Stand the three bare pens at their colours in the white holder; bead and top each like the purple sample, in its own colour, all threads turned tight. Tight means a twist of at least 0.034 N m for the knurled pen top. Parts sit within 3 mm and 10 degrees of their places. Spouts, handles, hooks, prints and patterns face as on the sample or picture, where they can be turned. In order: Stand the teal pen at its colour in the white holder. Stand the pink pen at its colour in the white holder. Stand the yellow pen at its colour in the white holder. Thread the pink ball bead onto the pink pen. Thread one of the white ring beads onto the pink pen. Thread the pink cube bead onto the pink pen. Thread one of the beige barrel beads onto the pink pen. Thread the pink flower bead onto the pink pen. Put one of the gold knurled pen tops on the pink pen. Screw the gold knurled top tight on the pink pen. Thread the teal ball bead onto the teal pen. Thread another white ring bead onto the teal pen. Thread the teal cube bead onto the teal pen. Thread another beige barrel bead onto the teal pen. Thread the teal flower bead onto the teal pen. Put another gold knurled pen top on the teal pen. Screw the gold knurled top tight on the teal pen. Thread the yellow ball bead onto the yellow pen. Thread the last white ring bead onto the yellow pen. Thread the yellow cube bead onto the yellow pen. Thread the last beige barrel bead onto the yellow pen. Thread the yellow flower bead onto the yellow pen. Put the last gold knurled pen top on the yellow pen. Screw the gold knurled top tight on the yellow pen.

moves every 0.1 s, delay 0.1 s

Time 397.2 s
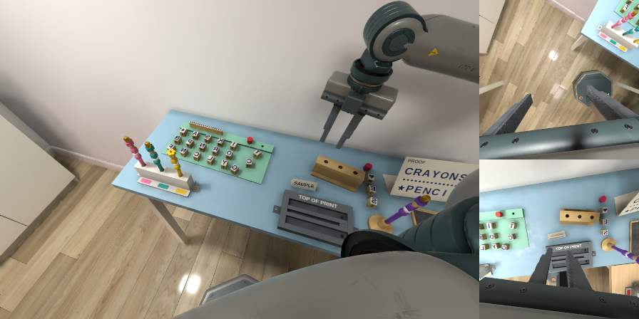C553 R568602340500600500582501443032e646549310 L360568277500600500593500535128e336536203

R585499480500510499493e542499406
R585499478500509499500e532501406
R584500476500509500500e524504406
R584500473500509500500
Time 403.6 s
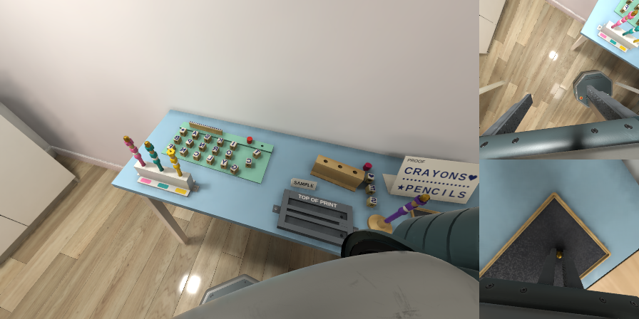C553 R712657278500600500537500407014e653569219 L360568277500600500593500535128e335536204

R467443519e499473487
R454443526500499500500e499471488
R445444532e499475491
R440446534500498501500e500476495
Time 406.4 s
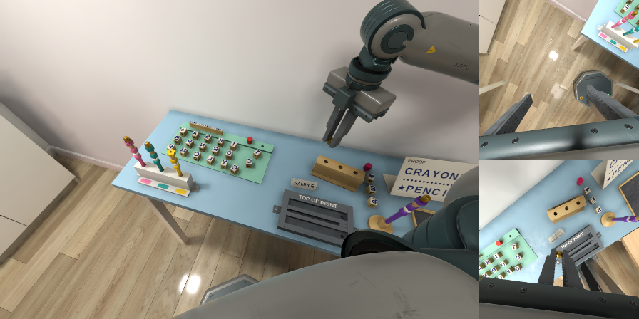C553 R552600341501600500550500413014e631551331 L360568277500600500593500535128e336535203

R414499506500498501500
R414499504500498501500
R414499503500498501500e411499550
R413499501501498501500e412487541
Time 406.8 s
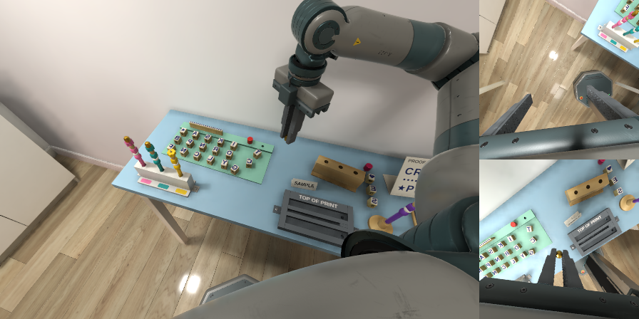C553 R524600343501600499552499414014e602551351 L360568277500600500593500535128e336535203

R414499500501497501500e413484533
R414499499e413487526
R414499498501498501500e412492519 Le500502503
R414500497500498501500e412495513
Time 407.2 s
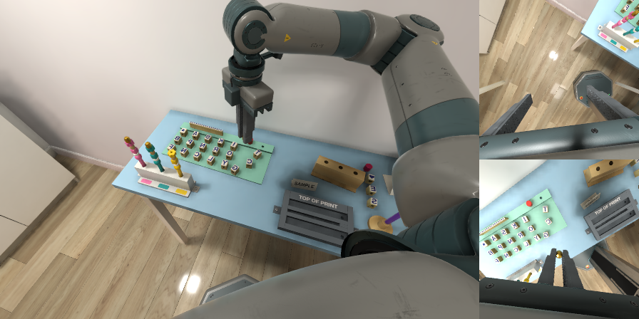C553 R495601343501600500554499416014e573547361 L360569277500600500593500535128e337536203

R414500497
R416499497500498501500
R422501496501498501500
R432503496
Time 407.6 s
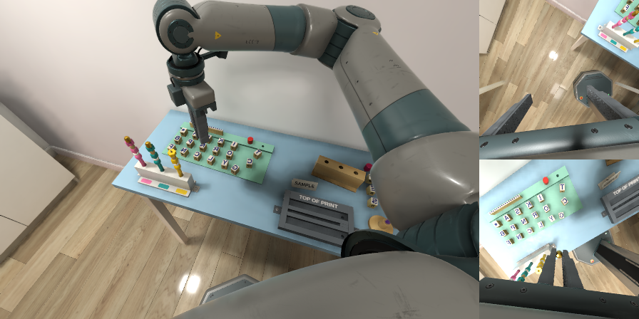C553 R467600342501600499556498417014e545545362 L360568277500600500593500535128e337535203

R449506497501498502500
R467509499
R484507500
R494504501500500501500
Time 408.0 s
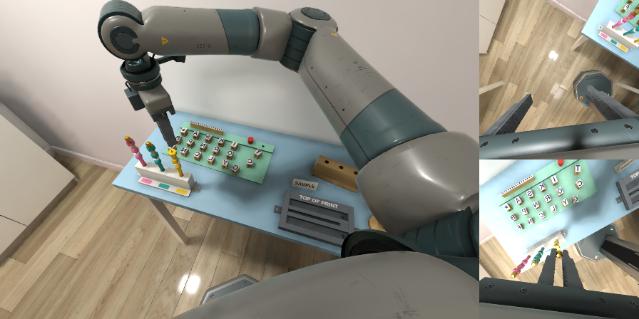C553 R450603341501600500557500418014e532547360 L361569277500600500593500536128e337535203

hold
hold
R501499499
hold
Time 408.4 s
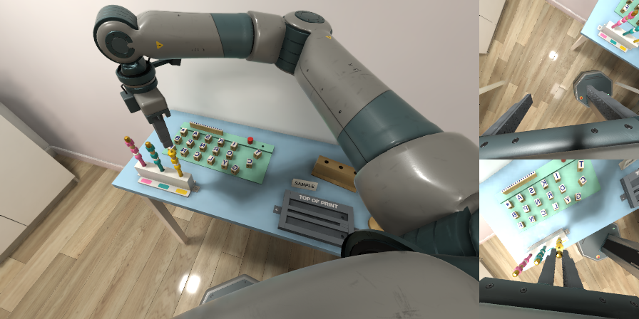C553 R449603341500600500557500418014e531547360 L361568277500600500594500535128e337535203

hold
hold
R504499499
hold
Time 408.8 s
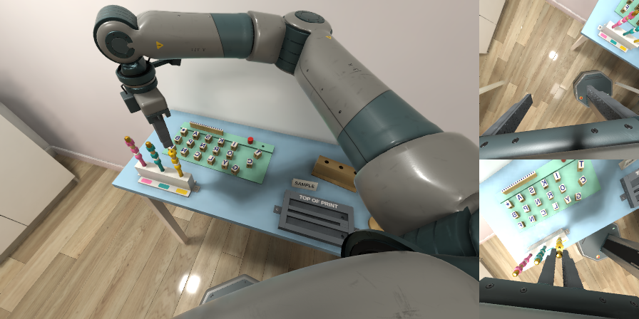C553 R449603341500600500557500418014e531547360 L361568277500600500593500535128e337535203

hold
hold
hold
R502506499
R502514500
